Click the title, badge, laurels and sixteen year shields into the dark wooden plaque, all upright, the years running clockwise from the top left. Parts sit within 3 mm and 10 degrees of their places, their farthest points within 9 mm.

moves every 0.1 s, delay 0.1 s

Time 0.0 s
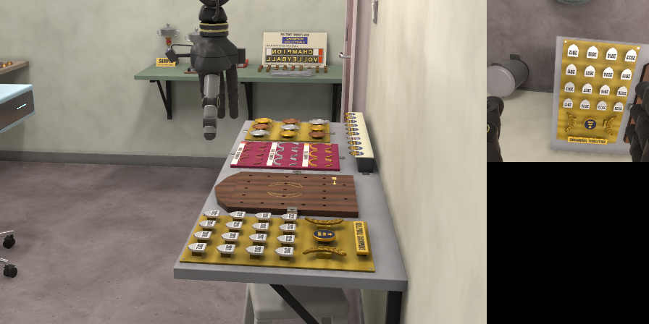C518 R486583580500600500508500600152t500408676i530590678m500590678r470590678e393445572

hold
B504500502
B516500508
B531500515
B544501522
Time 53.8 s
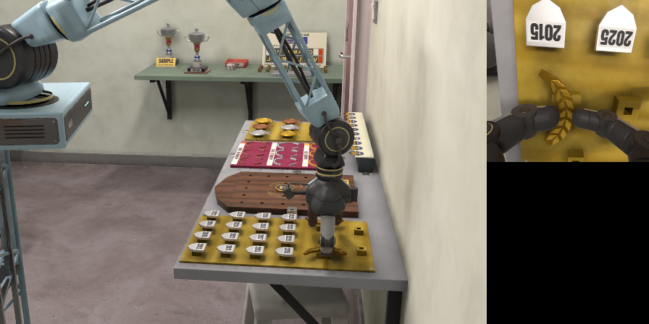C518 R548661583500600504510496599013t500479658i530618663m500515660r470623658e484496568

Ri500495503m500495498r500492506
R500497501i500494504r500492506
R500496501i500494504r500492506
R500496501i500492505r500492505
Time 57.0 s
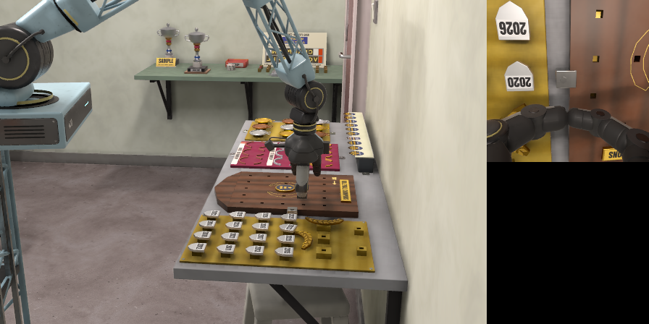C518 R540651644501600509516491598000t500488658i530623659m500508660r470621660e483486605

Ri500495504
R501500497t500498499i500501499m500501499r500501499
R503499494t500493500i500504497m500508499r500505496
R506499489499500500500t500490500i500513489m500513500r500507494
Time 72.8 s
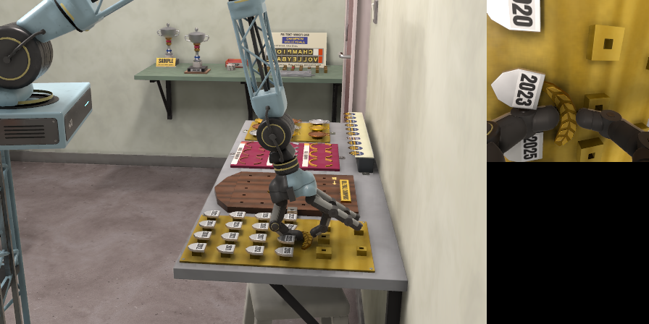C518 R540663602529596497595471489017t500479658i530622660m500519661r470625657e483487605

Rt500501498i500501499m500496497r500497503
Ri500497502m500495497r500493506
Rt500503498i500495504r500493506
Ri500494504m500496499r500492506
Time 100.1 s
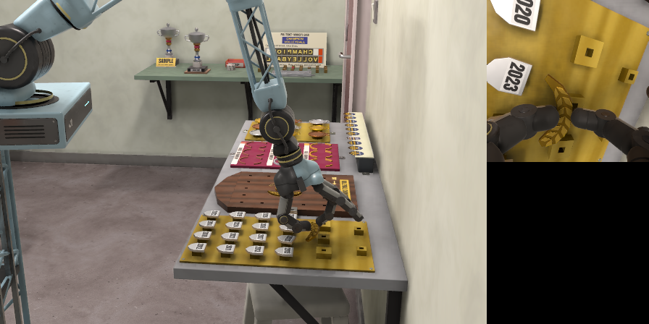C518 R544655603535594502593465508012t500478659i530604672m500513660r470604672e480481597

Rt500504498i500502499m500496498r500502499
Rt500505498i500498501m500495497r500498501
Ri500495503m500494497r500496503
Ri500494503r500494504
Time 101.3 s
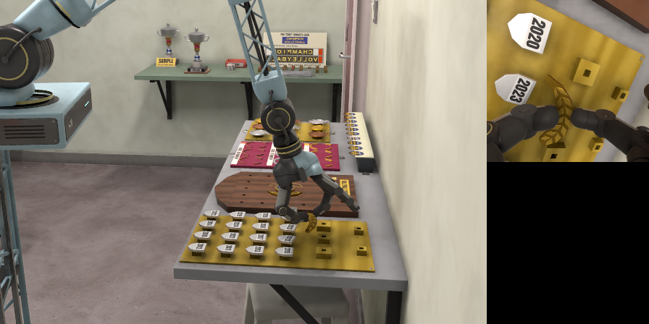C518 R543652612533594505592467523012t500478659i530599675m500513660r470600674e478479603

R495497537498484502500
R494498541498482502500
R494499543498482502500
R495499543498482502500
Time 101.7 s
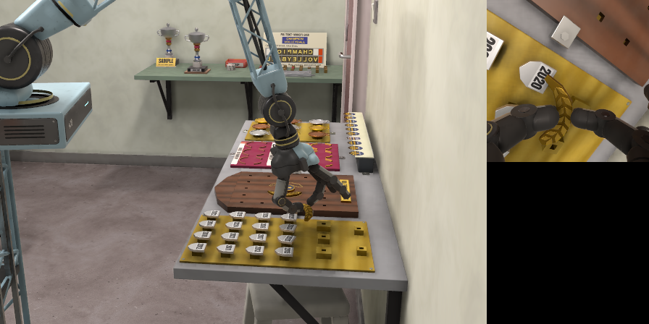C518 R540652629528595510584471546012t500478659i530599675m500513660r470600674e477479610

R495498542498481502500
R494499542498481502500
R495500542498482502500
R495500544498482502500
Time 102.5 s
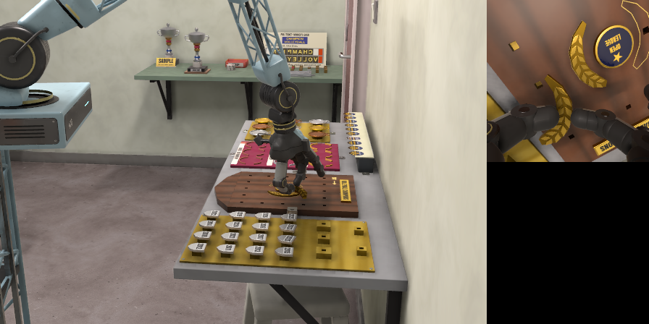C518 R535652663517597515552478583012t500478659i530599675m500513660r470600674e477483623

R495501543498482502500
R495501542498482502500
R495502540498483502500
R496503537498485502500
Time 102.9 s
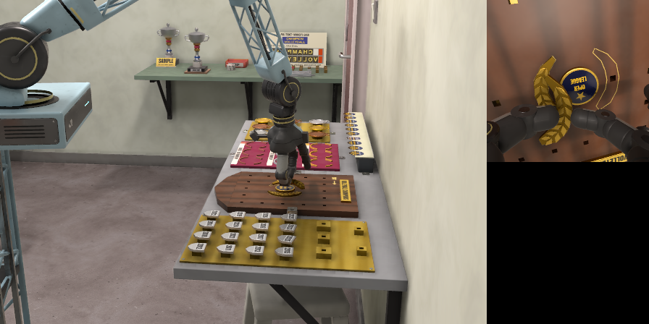C518 R532653683509599515525483595012t500478659i530599675m500513660r470600674e479489631

R496503531499487501500
R497503526499488501500
R497505519499491501500
R499507513500494500500
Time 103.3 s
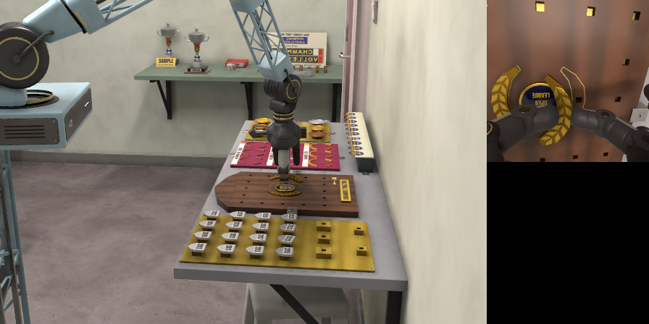C518 R531654695504599514509486599012t500478659i530599675m500513660r470600674e480493635

R499508506500497500500
R500506502
R500503500
hold
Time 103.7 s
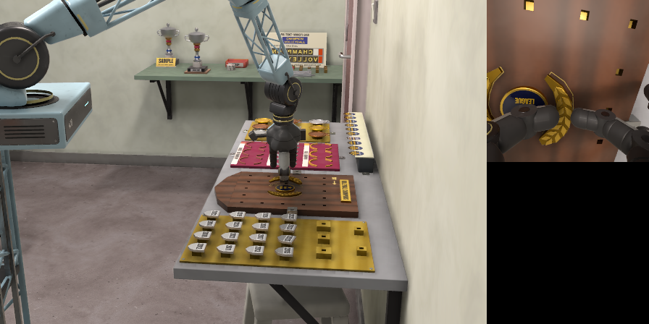C518 R530657698503599513503487599012t500478659i530599675m500513660r470600674e481497637

hold
hold
R500501500
R500503501
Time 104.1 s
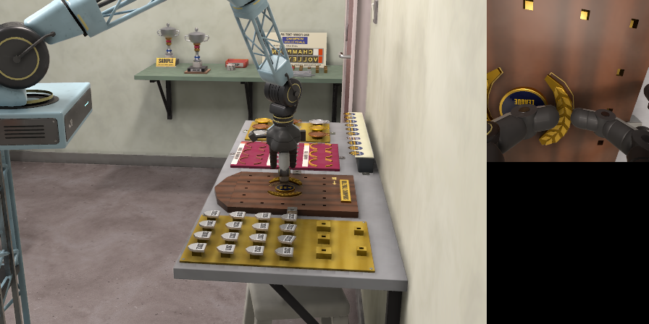C518 R530658698503599514503486599012t500478659i530599675m500513660r470600674e481497637

R500504502
R500504502
R499503501
R499502501
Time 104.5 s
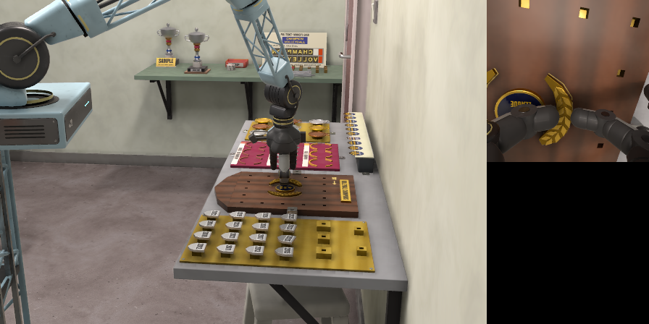C518 R530659699503599514503486599012t500478659i530599675m500513660r470600674e481498638

hold
hold
R499502500t500504498i500499500m500496498
Rt500501499m500498499
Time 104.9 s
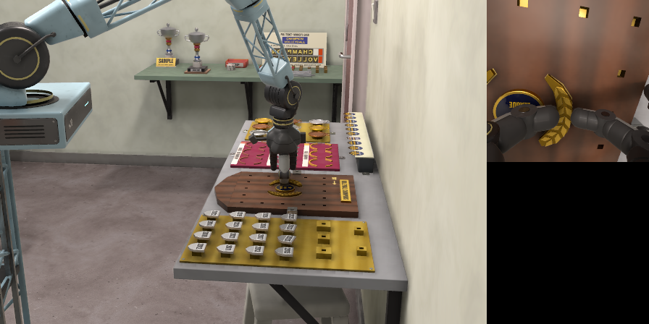C518 R530660699503599513503487599012t500478659i530599675m500513660r470600674e481499638

Rt500499500i500501500m500501500
Ri500501500
Rt500498501m500501500
Rm500502500
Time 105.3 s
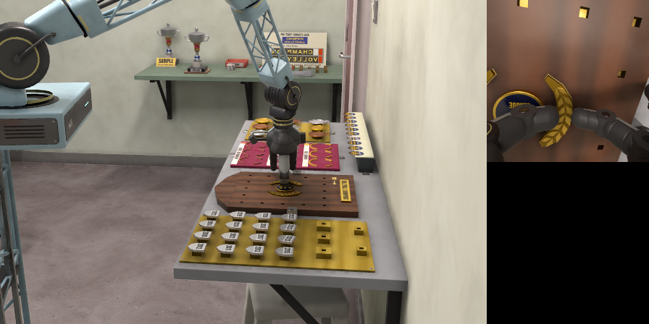C518 R530660699503599513503487599013t500478658i530599675m500514661r470600674e481499639

Rt500496501m500502500
hold
Rt500496501
R500498499t500496501
R500496499t500496502
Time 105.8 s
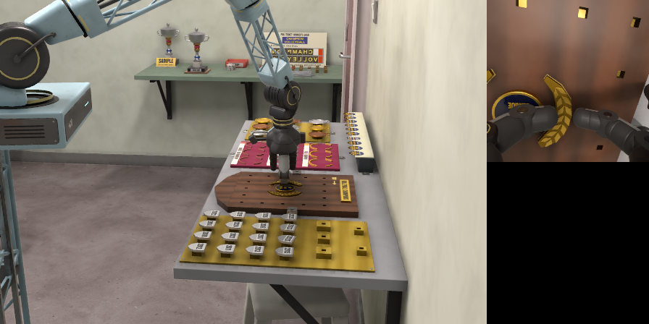C518 R530660700503599513503487599016t500477658i530599675m500516661r470600674e481499639

R502495499498502501500
R503497500497503502500t500502500i500512493m500503500r500512493
R504499501496504502500t500505499i500519488m500502500r500516490
R504501499496505502500i500520487r500519487
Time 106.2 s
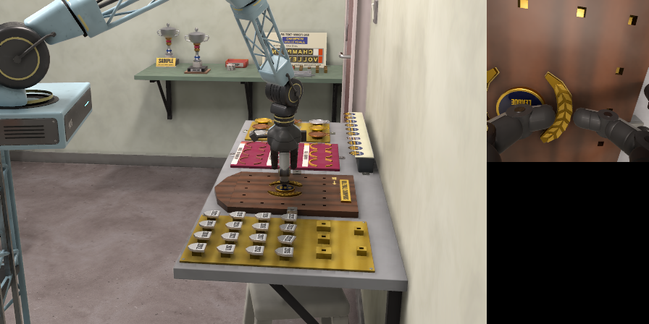C518 R531658699502599511505489599020t500474659i530601674m500517661r470602673e481498640

R503501499497504501500t500504499
R502501499498502501500i500509492m500498499r500511491
R501501499t500505499m500494499
R501501500
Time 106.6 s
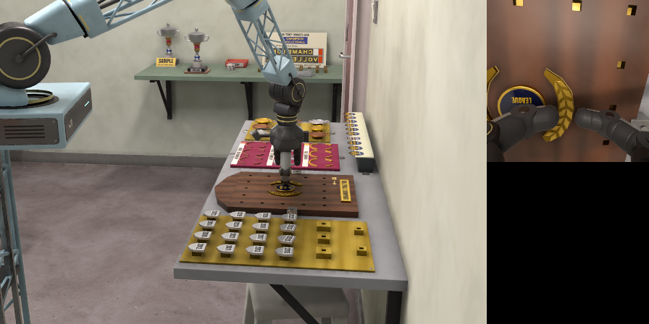C518 R532659699500600506511494599016t500479658i530620661m500517660r470622659e480500643

Rt500505500m500496500
Rt500504500
Rt500504500
R500501499t500499500i500504497m500499500r500499501
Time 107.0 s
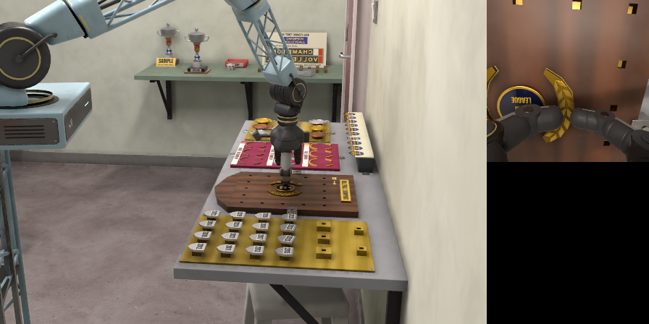C518 R532659699500600506511494599006t500484658i530620661m500512660r470625657e481500643

R500502500t500501499i500505496r500500499
R500504500t500501500
R500506500t500502500
R500509499r500505496
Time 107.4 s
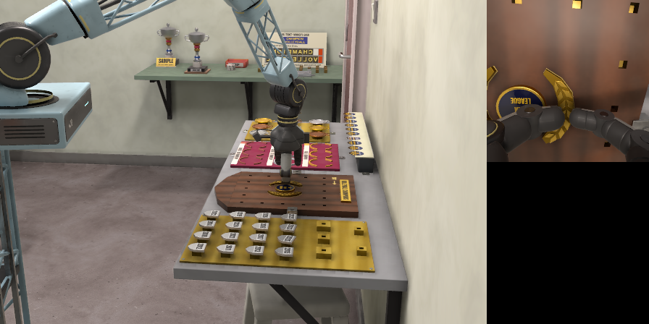C518 R532660699500600506511494599004t500484658i530624658m500512660r470622660e481501643

R500513500r500505496
R500517501i500502498
R500519501t500499502i500501499r500501498
R500521501i500500499r500499501
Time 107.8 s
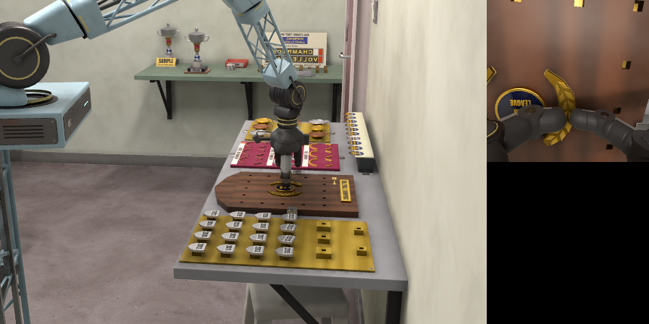C518 R532661699501600506511494599004t500486655i530623658m500512658r470624657e481502644

R500521501t500499503i500499500r500497502
Rr500497502
R500520500500500501500
hold
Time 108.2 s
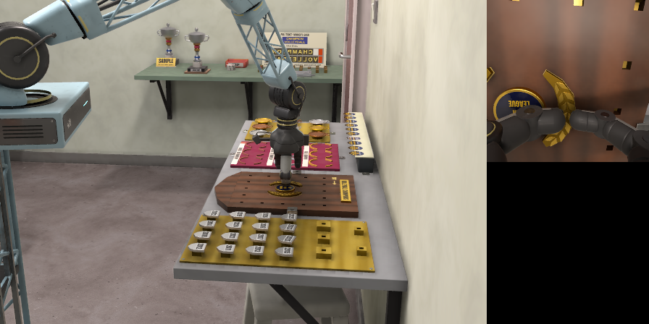C518 R532662699501600506511494599004t500485653i530618663m500512656r470621660e481503644

Ri500505496r500500501
R500517500t500496505i500508493m500504504r500501500
R500513500t500489505i500508493m500512504r500502498
R500506500t500486504i500505496m500517504r500503498
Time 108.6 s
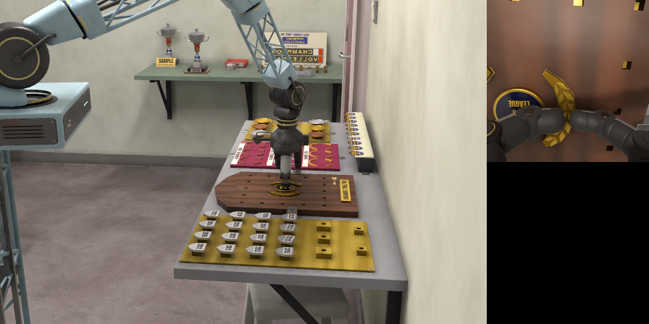C518 R532662699501600505511494599004t500485653i530621661m500512656r470622659e481503644

R500497498t500484504i500504496m500519504r500505496
R499489489t500483505i500502498m500516504r500505496
R498484478t500485504m500505501
R497485466t500493502
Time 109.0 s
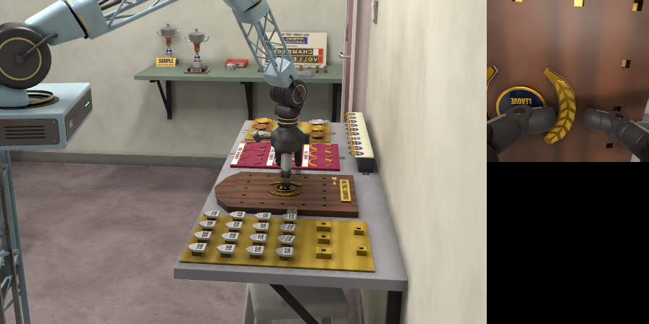C518 R532659696501600505511495599037t500470657i530624657m500530660r470625657e480498641

R496491457t500500501
R496495448t500503500m500499500
R496496444
R496497443
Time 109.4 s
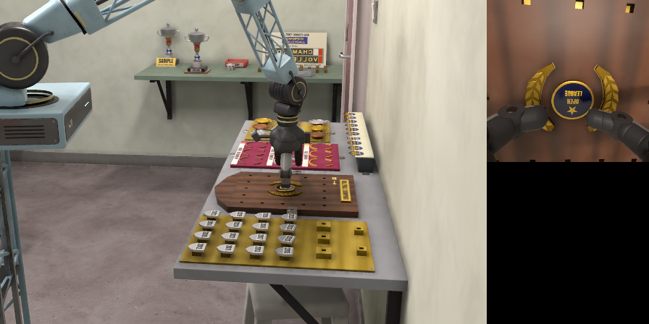C518 R531655677501600506511494599040t500467658i530625657m500530660r470625657e481490627

R496498443
R496498443499501500500
R496499443
R496499444
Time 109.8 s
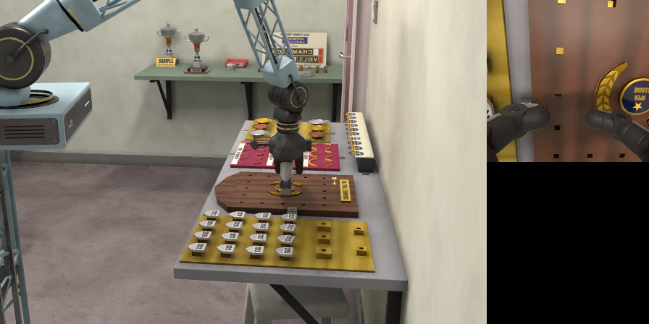C518 R530654656501600506511494599038t500468658i530625657m500530660r470625657e481486616

R496500443
R496501443499500501500
R496501443
R496501443
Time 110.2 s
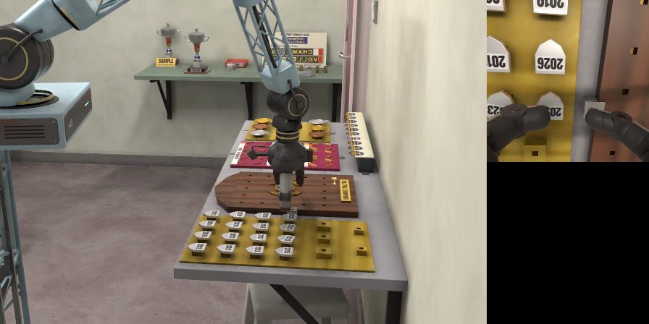C518 R528654632501600505512495599038t500468658i530625657m500530660r470625657e481483600

R495501443
R496502443
R497503444499500500500
R496504447
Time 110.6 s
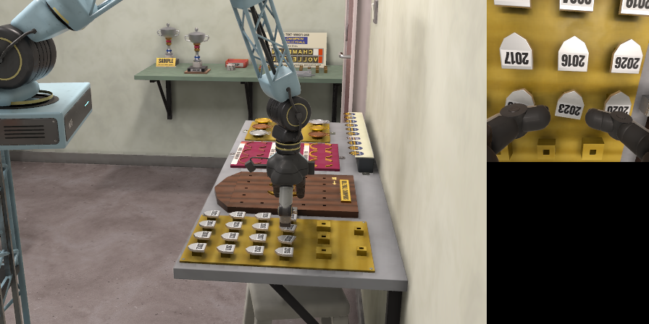C518 R527655605501600505512495599038t500468658i530625657m500530660r470625657e479482580

R496504451
R497504457
R498505464
R498508474
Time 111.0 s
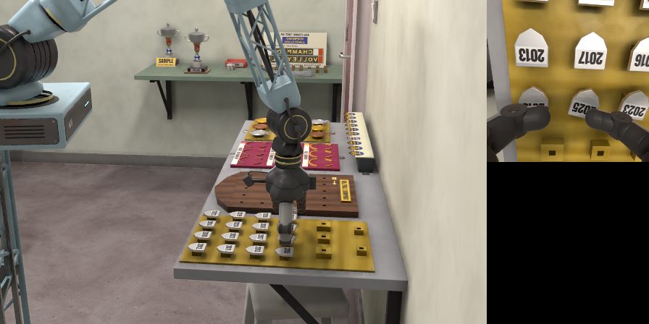C518 R526656587501600504512496599038t500468658i530625657m500530660r470625657e477483569

R498510482
R499510490
R500507497
R500504500
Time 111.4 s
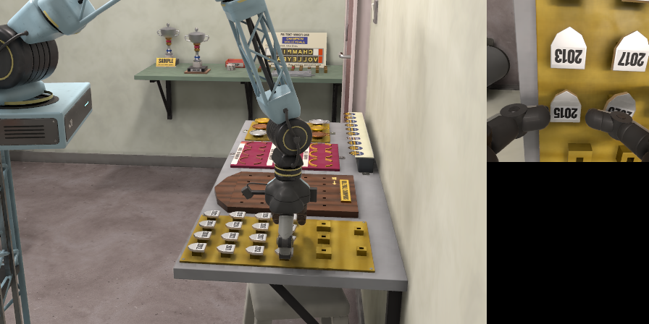C518 R526660579500600504512496599038t500468658i530625657m500530660r470625657e477486563

hold
R500500500
hold
hold
R499500500
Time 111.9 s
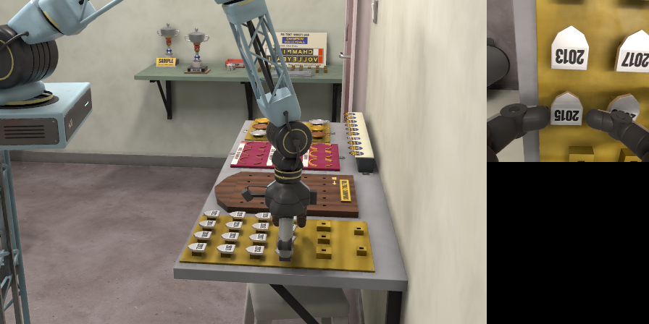C518 R526661579501600504512496599038t500468658i530625657m500530660r470625657e478487563

R498500500t500501500m500498500
Rt500504500m500495500
Rm500495500
Rt500504500m500495500
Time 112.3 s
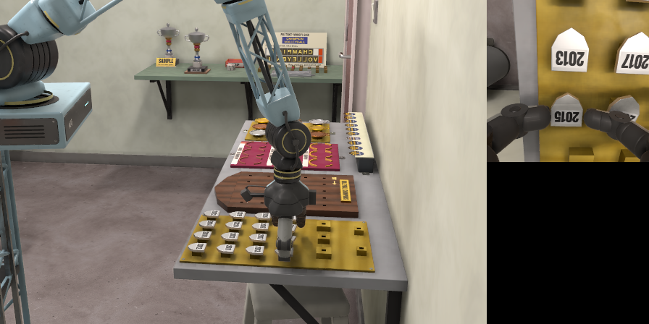C518 R525661579501600504512496599034t500470658i530625657m500527660r470625657e478487564

Rt500503500m500495500
Rt500499499m500498499
Rt500501499i500496504m500496498r500496503
Ri500493506r500493506
Rt500503499i500493506m500495498r500493506
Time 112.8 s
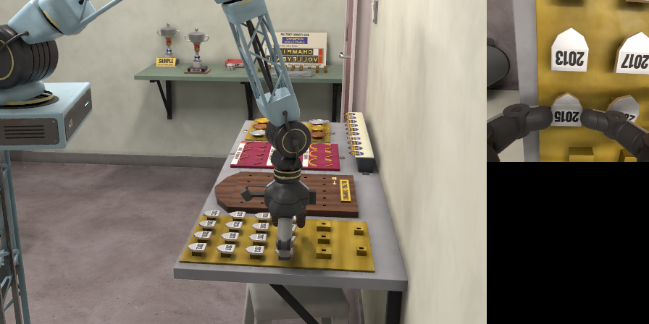C518 R525661579501600504512496599030t500471658i530622660m500524660r470622660e478487564

Ri500493506r500492506
Ri500493505r500492506
R500499500r500492506
Ri500497502r500492505
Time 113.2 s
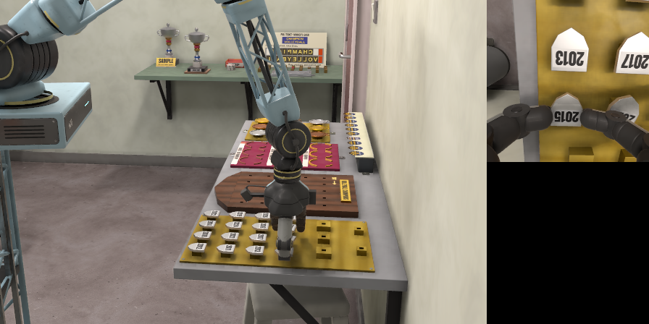C518 R525661579501600504512496599029t500471658i530613667m500524660r470612667e478487564

R500496501i500495503
R500493501
R501489502i500495503m500496499r500497502
R502486505i500496503
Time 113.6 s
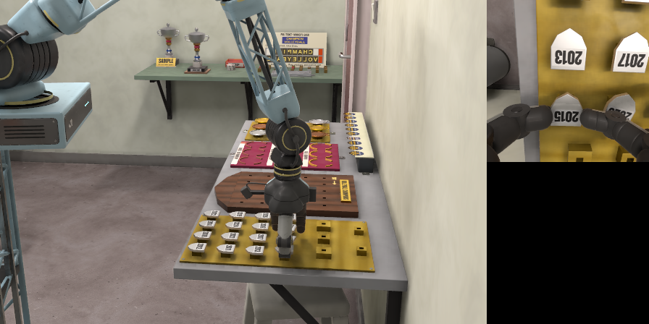C518 R525658579501600504512496599029t500471658i530608669m500524660r470606670e477485564

R506486514
R511489524
R515492533i500500499
R517493539
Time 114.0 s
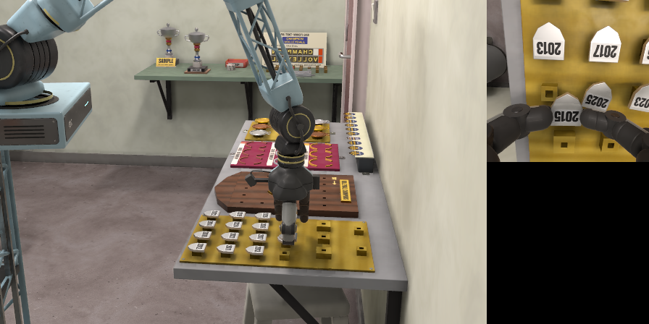C518 R528654586501600504512496599029t500471658i530606671m500524660r470604672e476482567

R520494544
R521496548i500499501
R522498550
R521499550
